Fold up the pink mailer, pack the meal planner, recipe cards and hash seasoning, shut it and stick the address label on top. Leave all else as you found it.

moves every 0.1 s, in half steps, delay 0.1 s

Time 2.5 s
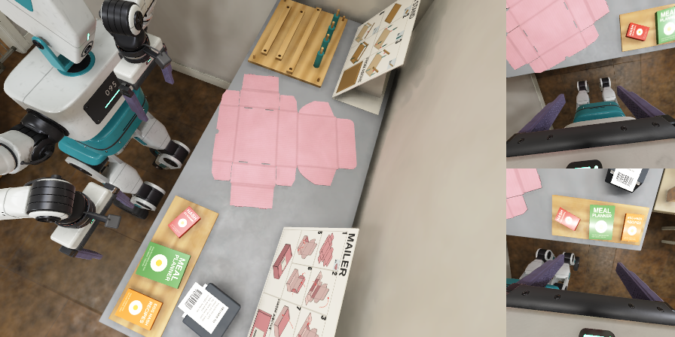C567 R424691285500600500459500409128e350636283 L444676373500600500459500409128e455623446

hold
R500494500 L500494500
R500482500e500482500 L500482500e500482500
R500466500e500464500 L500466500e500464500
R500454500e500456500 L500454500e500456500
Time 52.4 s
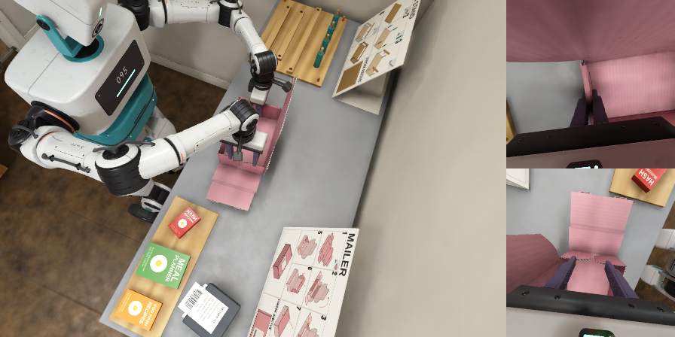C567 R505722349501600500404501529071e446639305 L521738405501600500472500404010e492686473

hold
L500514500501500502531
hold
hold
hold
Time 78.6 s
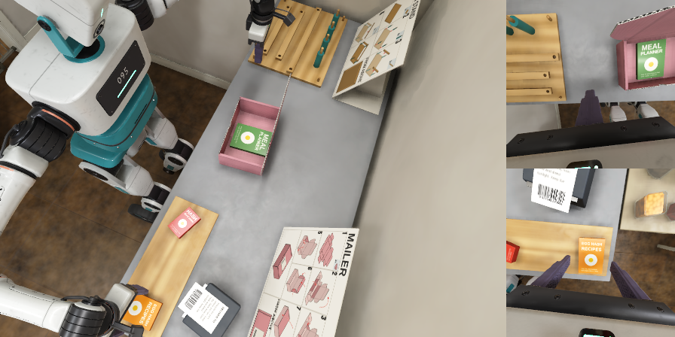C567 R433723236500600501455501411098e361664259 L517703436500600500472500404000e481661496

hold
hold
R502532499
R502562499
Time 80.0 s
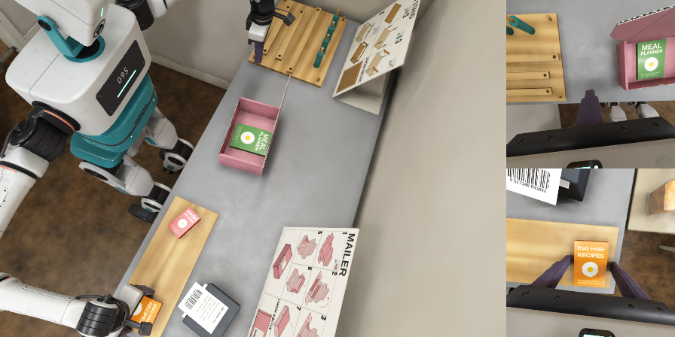C567 R433738236500600500455500411098e361665259 L517703436500600500472500404000e481661496

hold
hold
hold
hold
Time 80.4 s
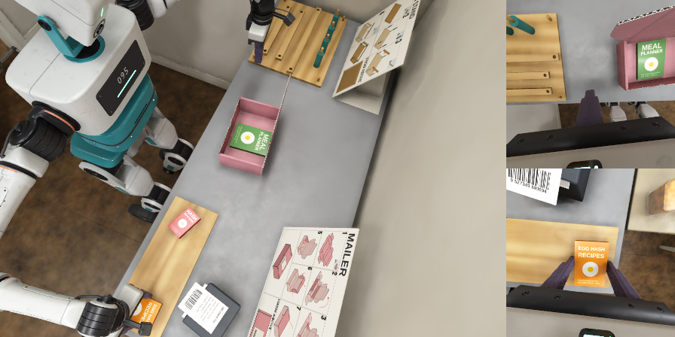C567 R433738236500600500455500411076e361665259 L517703436500600500472500404000e481661496

hold
R500498500
R500482500
R500458500
R501428502
R504406505
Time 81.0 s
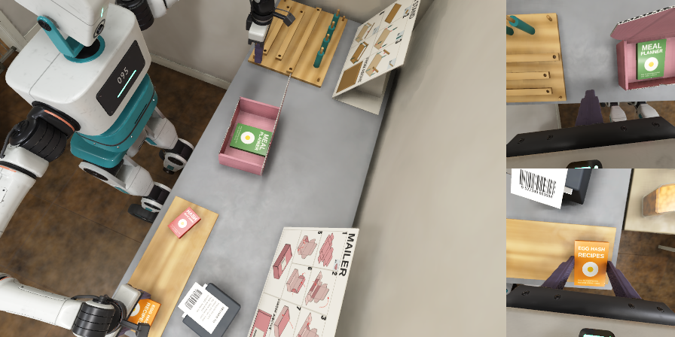C567 R433732236500600500455500411076e361665259 L517703436500600500472500404000e481661496

R516408525
R531424549500498500500
R545454571498496501500e535468497
R554480584501496502500e538462497
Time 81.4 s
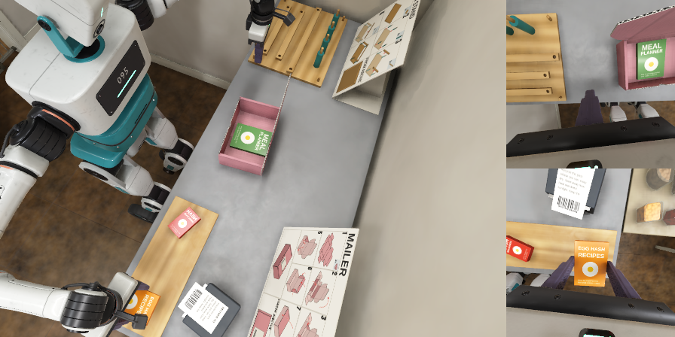C567 R438713244501600500456500410076e364662258 L517703436500600500472500404000e481661496

R558492589503496500500e545470497
R557498592502496499500e549472499
R557500592502496499500
R556498590502496499500
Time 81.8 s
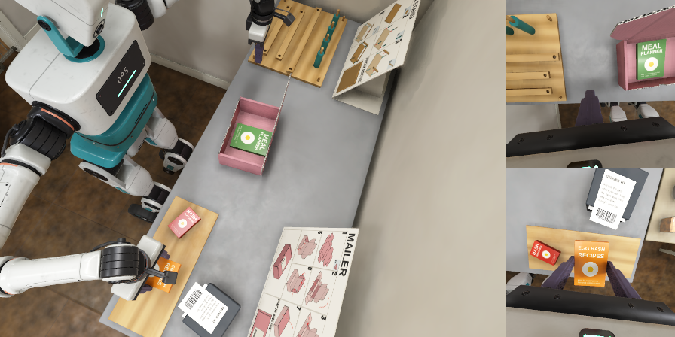C567 R450712263500600499459499409076e374654258 L517703436500600500472500404000e481661496

R557498592502496499500
R559498591502496499500
R558498589500496500500e576466519
R559498591502496499500e578466525
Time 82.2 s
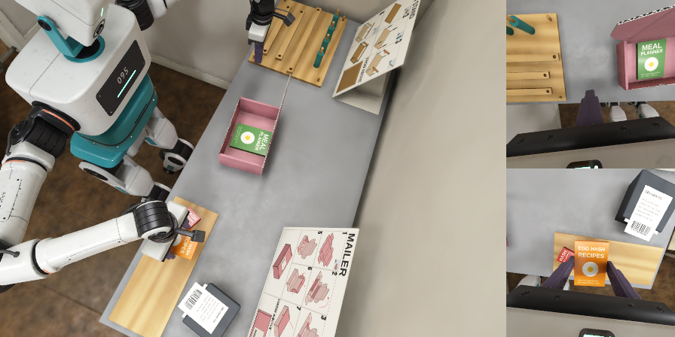C567 R463712283500600499462499408076e390648260 L517703436500600500472500404000e481661496

R556498590502496499500e577472531
R556498590502496499500e579476537
R558496589
R558496589502496499500
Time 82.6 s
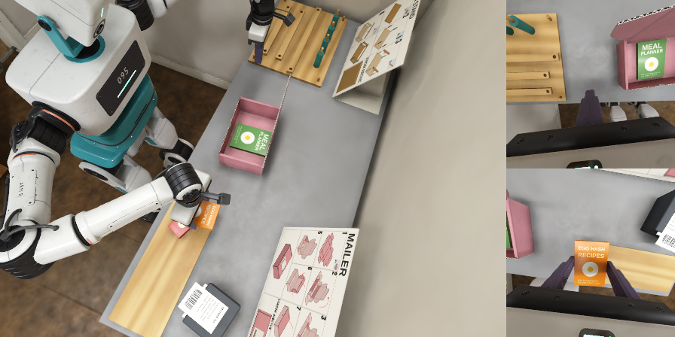C567 R476711303500600500464499407076e408641267 L517703436500600500472500404000e481661496

R556498590
R556498590500496497500
R555500591500496497500e570486565
R551502594500496500500
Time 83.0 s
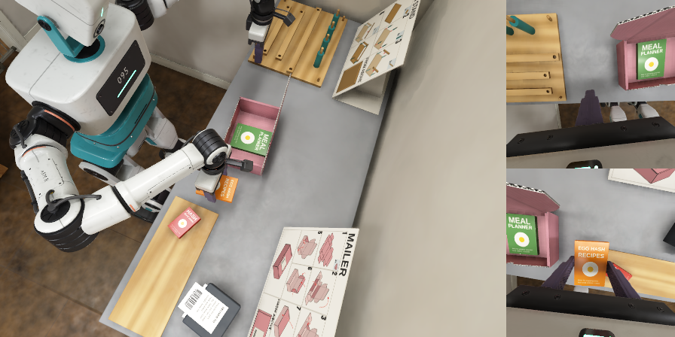C567 R488711324500600500467500406076e425639278 L518703436500600500472500404000e481661496

R548502596500496500500
R545504596
R544506597500498497500
R541508596500496497500
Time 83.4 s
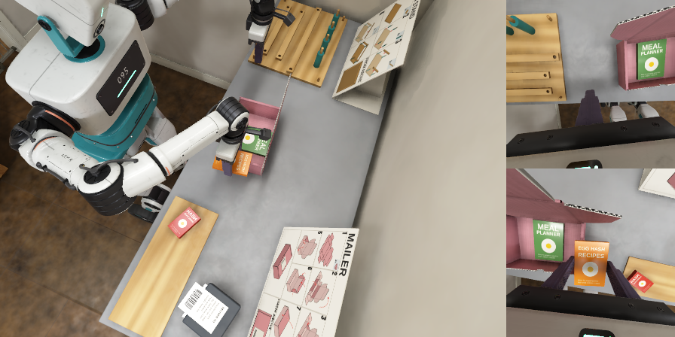C567 R500712348499600499469499405076e443639299 L517703436500600500472500404000e481661496

R539506598
R539508598502496499500e539512593
R540508599
R537508592500498497500
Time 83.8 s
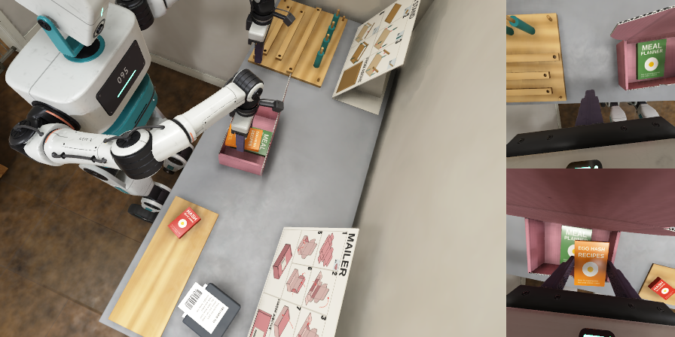C567 R507714367499600500472499404076e450641315 L518703436500600500472500404000e481661496

R521506556
R507500517
R503498498
hold
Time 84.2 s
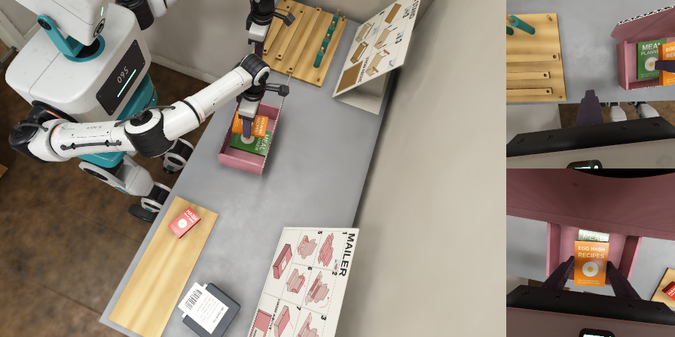C567 R511715377500600500472500404076e454644329 L517703436500600500472500404000e481661496

hold
hold
R505534496500508500500
R509570496500516500500
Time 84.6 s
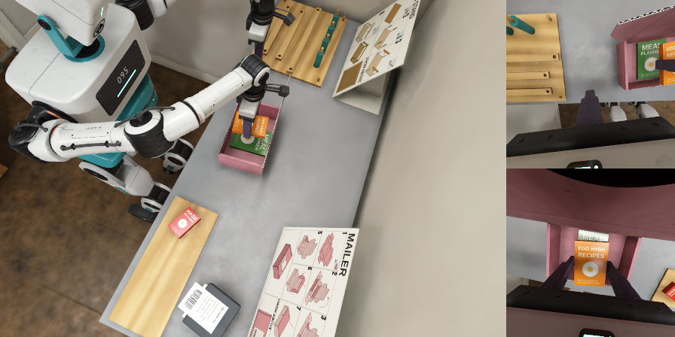C567 R512715377500600500471500404076e454644328 L517703436500600500472500404000e481661496

R509584499500512500500
R504578499
R500558500
R500536500500500500512
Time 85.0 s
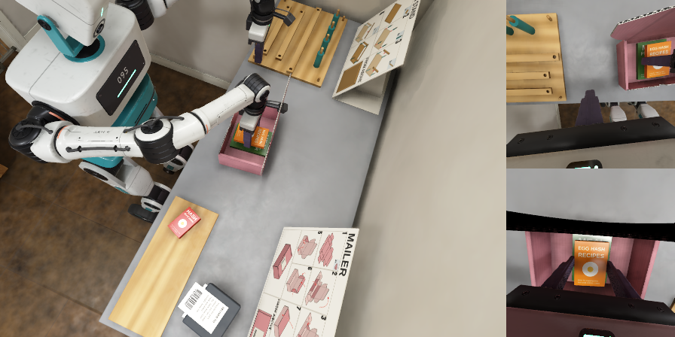C567 R513733376500600500465500406076e456653329 L518703436500600500472500404000e481661496

R500516500
hold
hold
R499492498
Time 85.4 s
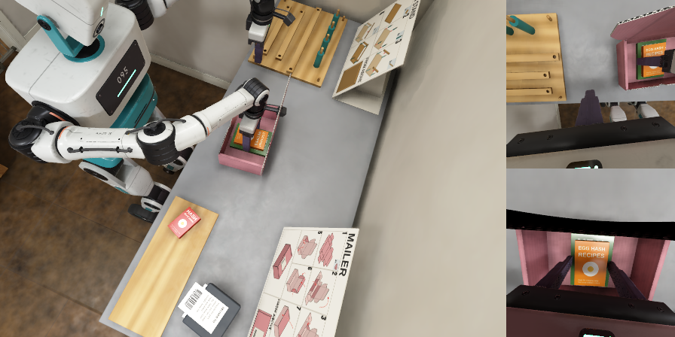C567 R513736376500600500465500406088e456655329 L517703436500600500472500404000e481661496

R497458500
R496420501
R494402499
R487406492500502500524e484444492
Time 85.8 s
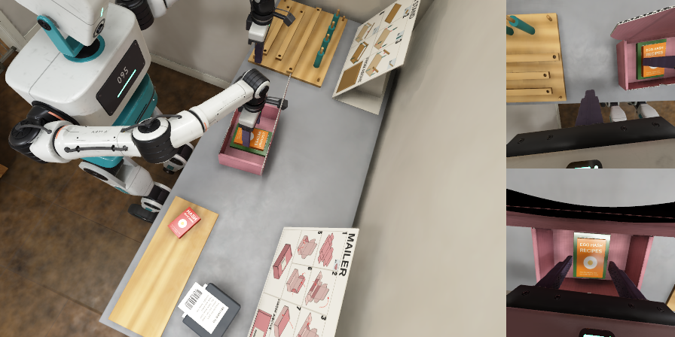C567 R512724376500600500465500406088e455651328 L517703436500600500472500404000e481661496

R470436465500508500500
R454468437500512500500
R445488421501514502500
R441496419501514502500
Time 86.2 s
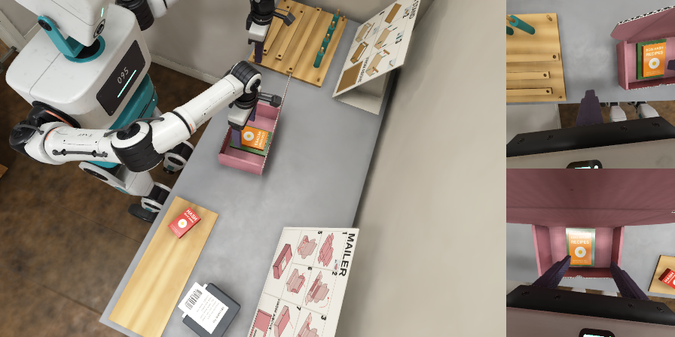C567 R505712367501600500459500409107e450640318 L517703436500600500472500404000e481661496

R441500419500514503500
R443500418500514503500e451482419
R441502417500514503500
R440500418500516503500
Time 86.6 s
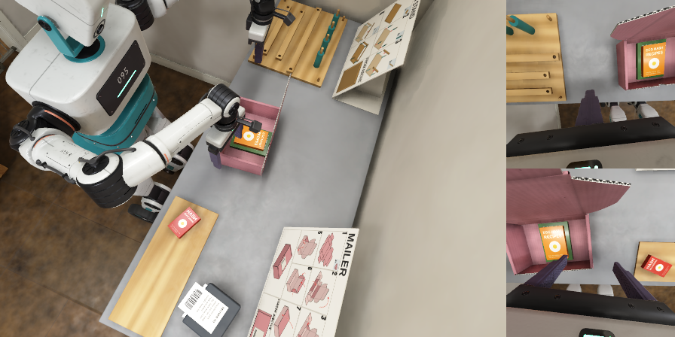C567 R490711347501600500448501415112e437635293 L517703436500600500472500404000e481661496

R441500419500516503500
R443500418498514501500
R443500418498514501500e428500436
R441500419500514503500e425502441
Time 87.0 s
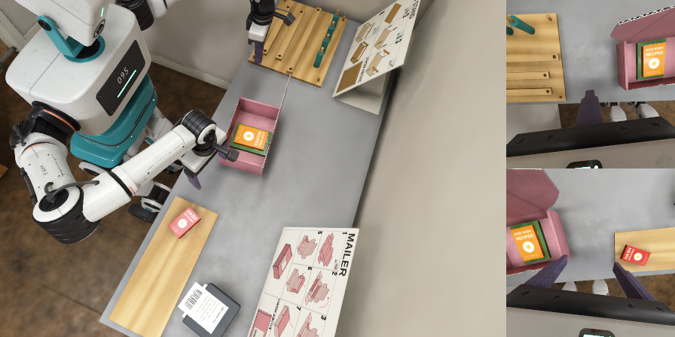C567 R479711331501600500440500420112e426635281 L518703436500600500472500404000e481661496

R443500418500514503500e423510445
R444506417500514503500e421518449 L500500500
R448516419498512501500e423524455
R453530423498510501500e429532460
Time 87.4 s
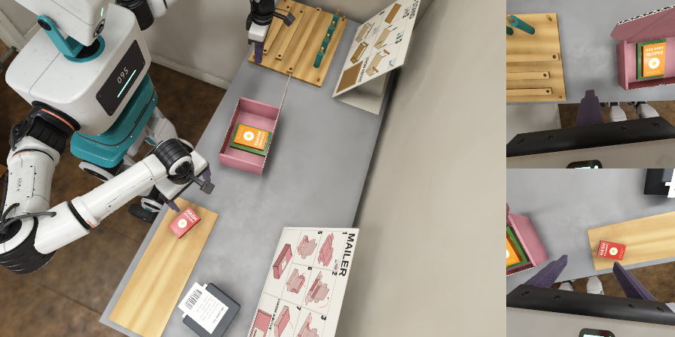C567 R466712313501600500432501427112e409637269 L517703436500600500472500404000e481661496

R465550429e445540469
R478562439e458536476
R488542464
R496514488
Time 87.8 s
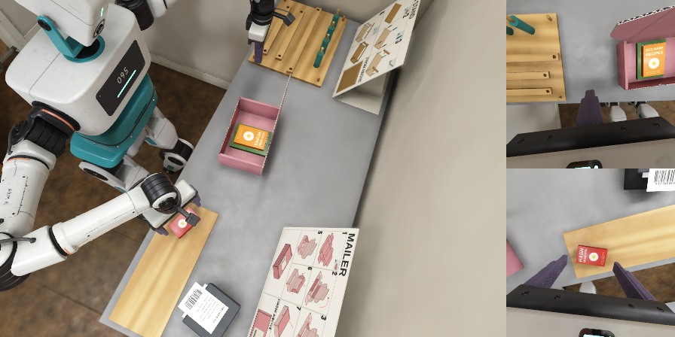C567 R459723298500600500429500429112e395646261 L517703436500600500472500404000e481661496

hold
R501500502500502500500
hold
hold
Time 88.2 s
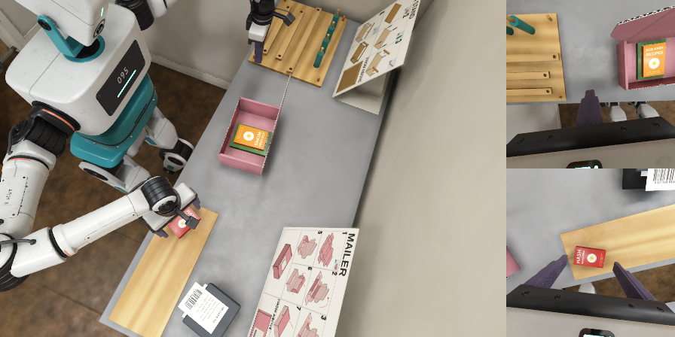C567 R459723298500600500429500430112e395646261 L517703436500600500472500404000e481661496

R502532503
R504562505
R501564504
R501546502
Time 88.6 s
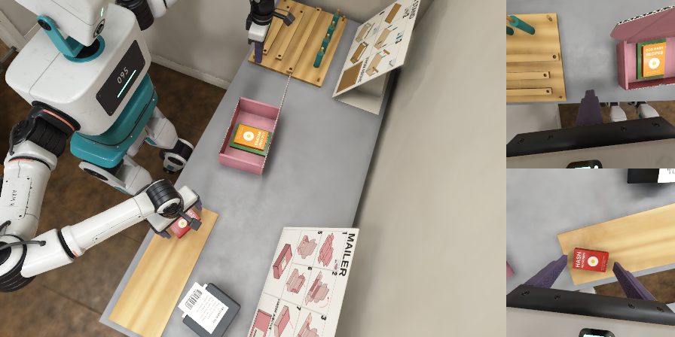C567 R460732299500600500429500430112e397648261 L518703436500600500472500404000e481661496

R500530500
R500520500
hold
hold
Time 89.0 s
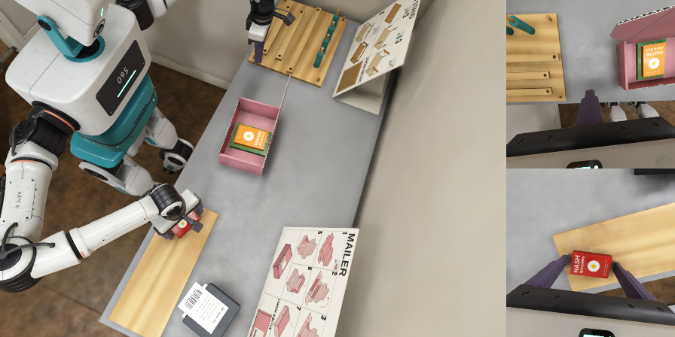C567 R460738299500600500429500430112e398651261 L517703436500600500472500404000e481661496

hold
R500500500500500500469
hold
hold
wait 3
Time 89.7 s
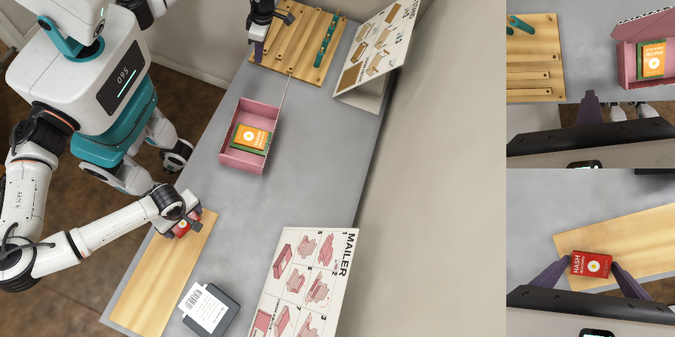C567 R460738299500600500429500430094e398651260 L517703436500600500472500404000e481661496

hold
hold
R500490500
R500470500500500500490
R500444500e491476504
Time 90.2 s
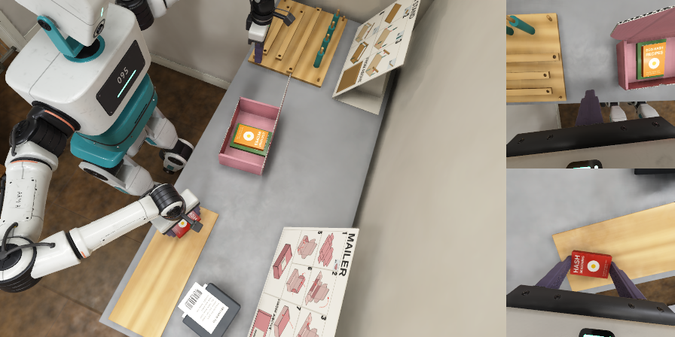C567 R460737299500600500429500430088e398651260 L517703436500600500472500404000e481661496

R500418500e490466507
R510410510500498500500
R526416526500494500500
R544436543500488503500
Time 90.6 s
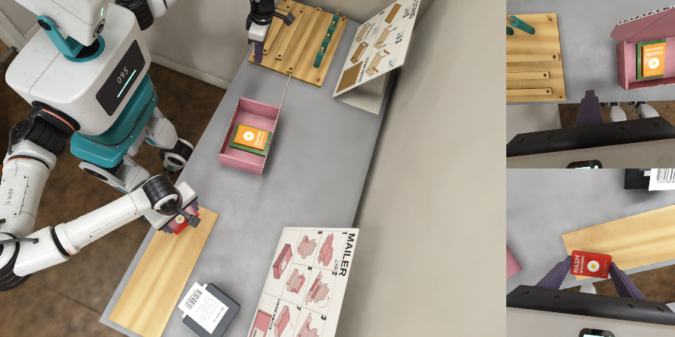C567 R461721300501600500429501429088e396645262 L517703436500600500472500404000e481661496

R560462558500484503500
R568484566500484500500e583472546
R572494571500484497500e578478549
R570496572500482497500
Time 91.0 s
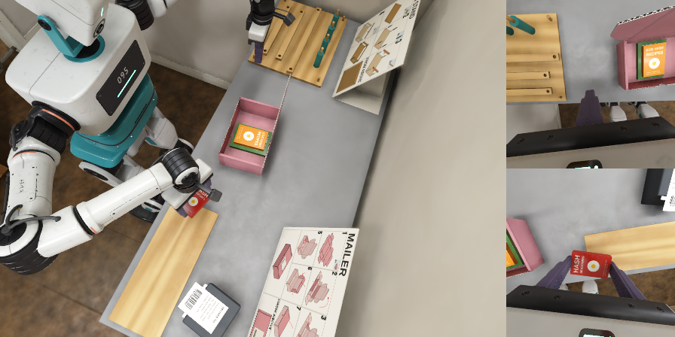C567 R473712312499600500437499422088e412637270 L518703436500600500472500404000e481661496

R569498574502482499500
R567498575502484499500
R562500578500484497500
R556502583500484497500e560500568
